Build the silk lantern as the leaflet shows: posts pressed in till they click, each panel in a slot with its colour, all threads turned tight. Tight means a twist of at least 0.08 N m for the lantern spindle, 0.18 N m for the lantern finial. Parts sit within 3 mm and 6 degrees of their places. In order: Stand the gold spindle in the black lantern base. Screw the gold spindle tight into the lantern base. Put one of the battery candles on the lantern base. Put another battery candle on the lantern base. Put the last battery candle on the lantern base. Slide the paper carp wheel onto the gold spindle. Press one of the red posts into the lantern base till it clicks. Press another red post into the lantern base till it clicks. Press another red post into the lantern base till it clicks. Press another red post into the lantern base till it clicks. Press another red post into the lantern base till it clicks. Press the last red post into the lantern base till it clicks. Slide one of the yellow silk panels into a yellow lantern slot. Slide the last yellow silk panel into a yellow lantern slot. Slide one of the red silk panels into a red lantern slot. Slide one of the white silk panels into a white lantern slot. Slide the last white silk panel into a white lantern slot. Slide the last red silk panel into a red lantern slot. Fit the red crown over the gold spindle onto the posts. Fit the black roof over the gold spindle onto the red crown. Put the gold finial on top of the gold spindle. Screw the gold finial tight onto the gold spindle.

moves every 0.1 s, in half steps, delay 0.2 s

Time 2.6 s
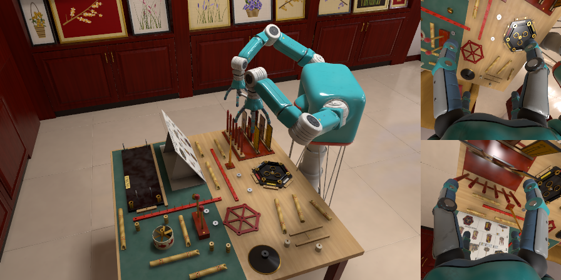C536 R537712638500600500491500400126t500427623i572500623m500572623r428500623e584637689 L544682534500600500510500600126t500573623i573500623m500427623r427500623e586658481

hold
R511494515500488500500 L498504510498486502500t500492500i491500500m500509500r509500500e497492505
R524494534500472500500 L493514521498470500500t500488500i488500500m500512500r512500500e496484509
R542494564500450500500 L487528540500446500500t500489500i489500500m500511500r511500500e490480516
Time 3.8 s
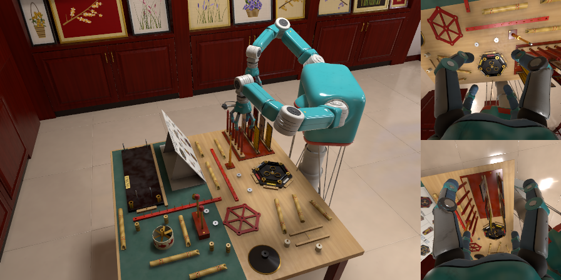C536 R561709676499600499585500447126t500427623i572500623m500572623r428500623e606638727 L535701558501600499413501550081t500551623i544500623m500456623r456500623e573657495

R570490605502410500500 L478548565500406502500t500491500i488500500m500512500r512500500
R568490602500414500500 L476550564500406502500t500488500i487500500m500513500r513500500
R564492595500420498500 L478550565500410502500t500488500i494500500m500506500r506500500
R550494574500436498500 L479552559502418502500t500488500i494500500m500506500r506500500
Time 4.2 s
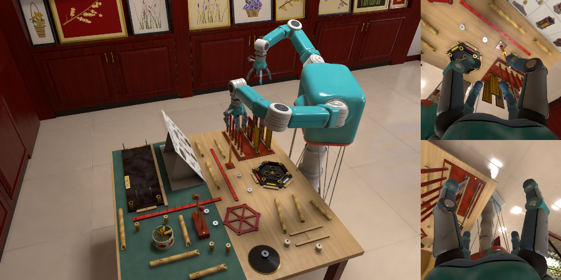C536 R578707702499600499598501518126t500427623i572500623m500572623r428500623e636647747 L529714574501600499404501474053t500538623i528500623m500472624r472500624e564662511

R532494550500456500500 L482552547502430502500t500488500
R515494524502478500500 L490542527500458500500t500493497i486500495m500514495r514500495
L498528508500486500500t500497500i498500500m500502500r502500500
R502498498 L500512500t500495498i493500497m500507497r507500497
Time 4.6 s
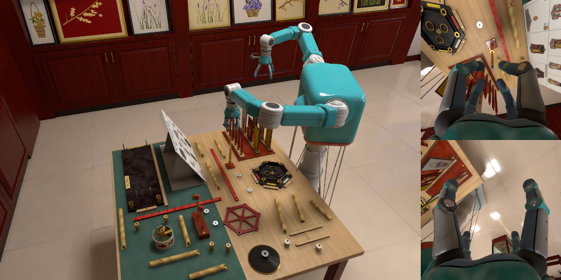C536 R585706714500600499586500551126t500427623i572500623m500572623r428500623e649652750 L525725585501600500427500431031t500524623i521500623m500479623r479500623e560667521

R502498498500500500500 L502502498t500487496i485500493m500515493r515500493
Lt500499500i501500500m500499500r499500500
Lt500503502i508500503m500492503r492500503
Li512500505m500488505r488500505
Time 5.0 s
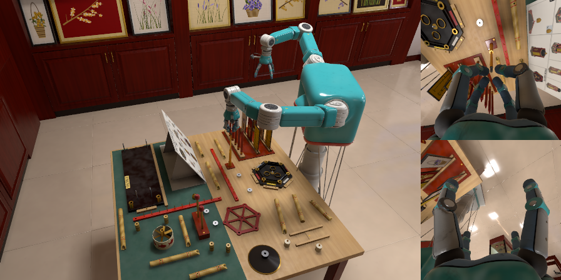C536 R585707714500600500586500551126t500427623i572500623m500572623r428500623e649652750 L525727585501600500428501431012t500516620i510500618m500490618r490500618e560668521

hold
hold
hold
hold
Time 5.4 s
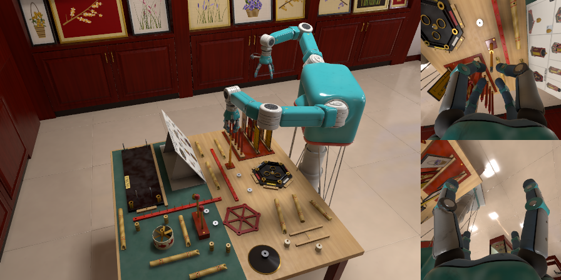C536 R585707714500600500586500551126t500427623i572500623m500572623r428500623e649652750 L525727585501600500428501431029t500521623i521500623m500479623r479500623e560668521

hold
hold
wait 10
R502494498 L502494500
hold
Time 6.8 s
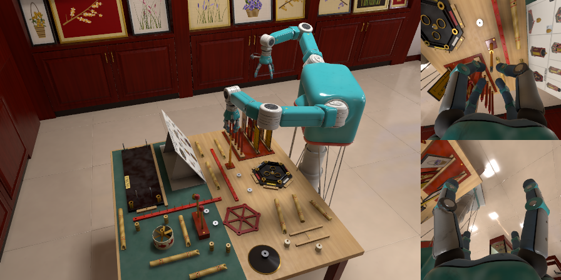C536 R585707714500600500586500551126t500427623i572500623m500572623r428500623e649652750 L525727585501600500428501431029t500521623i521500623m500479623r479500623e560668521

R502496500
hold
hold
L501512504
L500530510
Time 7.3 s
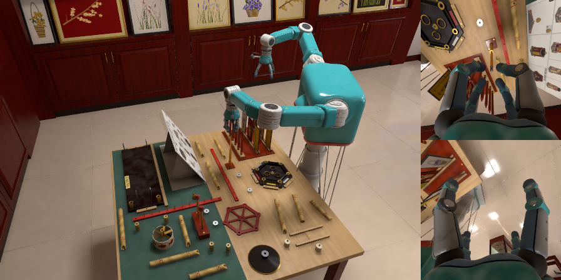C536 R585706714500600500586500551126t500427623i572500623m500572623r428500623e649652750 L525727585501600500428501431029t500521623i521500623m500479623r479500623e560668521

L500540508
L503544505e496518507
L502544500
L502540500
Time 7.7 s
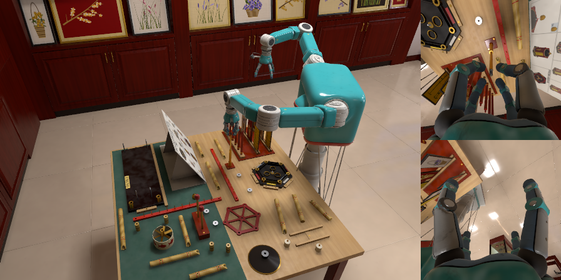C536 R585706714500600500586500551126t500427623i572500623m500572623r428500623e649652750 L525735587501600500428501431029t500521623i521500623m500479623r479500623e559672523

L502530500
L502518500
hold
hold
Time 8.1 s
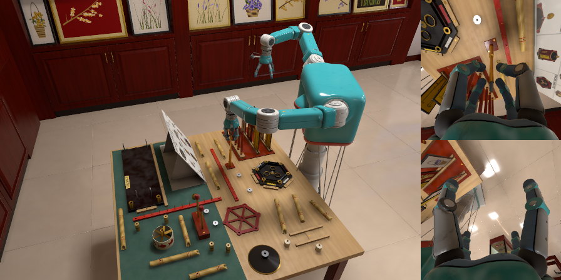C536 R585706714500600500586500551126t500427623i572500623m500572623r428500623e649652750 L525742587501600500428501431029t500521623i521500623m500479623r479500623e559675523

Lt500496500i496500500m500504500r504500500
Li495500500m500505500r505500500
Lt500496500i495500500m500505500r505500500
Lt500496500i494500500m500506500r506500500
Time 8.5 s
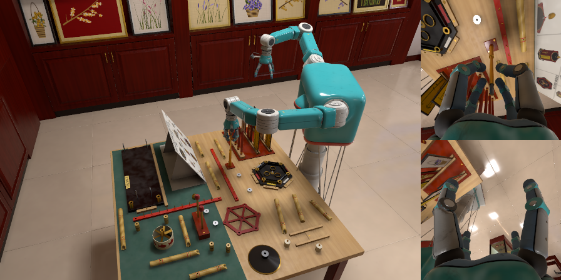C536 R585706714500600500586500551126t500427623i572500623m500572623r428500623e649652750 L525743587501600500428501431024t500519623i519500623m500481623r481500623e559675523

Lt500496500i494500500m500506500r506500500
Lt500496501i494500500m500506500r506500500
Lt500496500i494500499m500506499r506500499
Lt500495500i494500500m500506500r506500500
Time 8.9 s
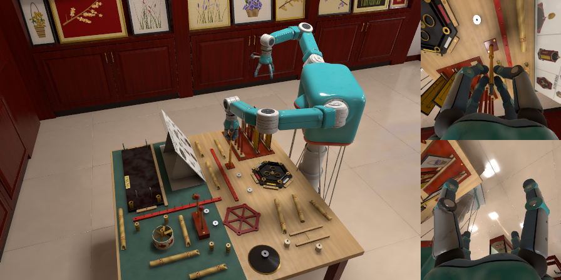C536 R585706714500600500586500551126t500427623i572500623m500572623r428500623e649652750 L525743587501600500428501431015t500515623i514500624m500487624r486500624e559675523

Lt500494500i494500500m500506500r506500500
Lt500495500i498500500m500505500r504500500
Lt500495497i492500495m500508495r508500495
Lt500485490i477500484m500522484r523500484
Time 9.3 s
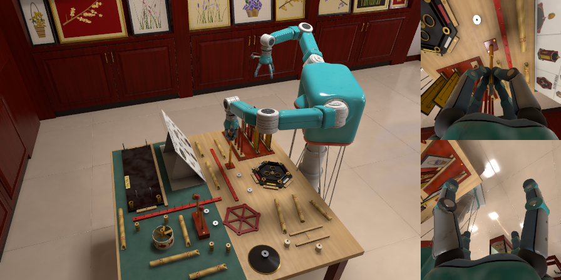C536 R585706714500600500586500551126t500427623i572500623m500572623r428500623e649652750 L525742587501600500428501431005t500510624i509500625m500492625r491500625e559675523

Lt500476481i466500471m500532471r533500471
Lt500474479i464500467m500534468r535500467
Lm500532470r534500469
hold
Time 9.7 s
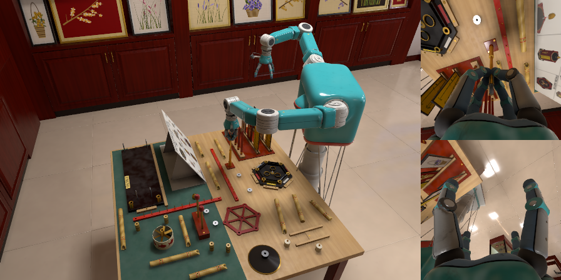C536 R585706714500600500586500551126t500427623i572500623m500572623r428500623e649652750 L525743587501600500428501431001t500509623i508500623m500495622r494500623e559676523

hold
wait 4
L502484500
L500466500500498500500
L494434499500488500500
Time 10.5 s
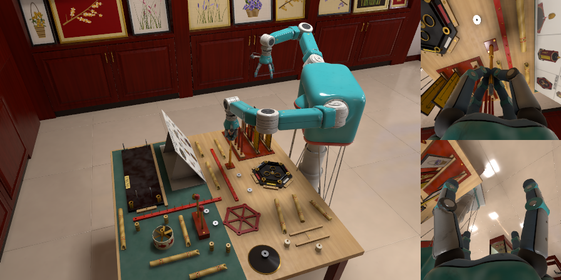C536 R585706714500600500586500551126t500427623i572500623m500572623r428500623e649652750 L525742587501600500428501431001t500509623i508500623m500495622r494500622e559675523

L488402498500476500500
L483380494500468500500
L481372492500464502500i464501467m501531471r533501470
L479370492498460502500
